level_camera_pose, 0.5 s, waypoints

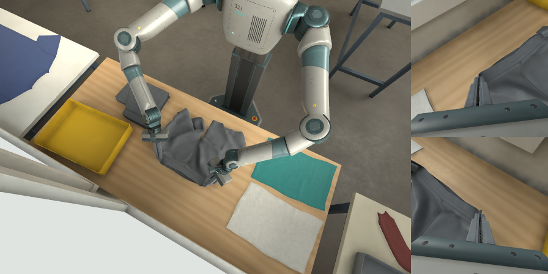R -235 1103 343, 2 86 -51, -100 2 0, 5. L 18 1099 195, -45 86 -26, -51 -1 86, 4. Base. Camera 1986, 1 92 38, 100 -1 0
R441776336502586449400502500005 L505775299455586474449499586004 B500500500

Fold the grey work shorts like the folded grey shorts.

R431789319499582443400501502000 L496788281452582469446500584002 B499500500
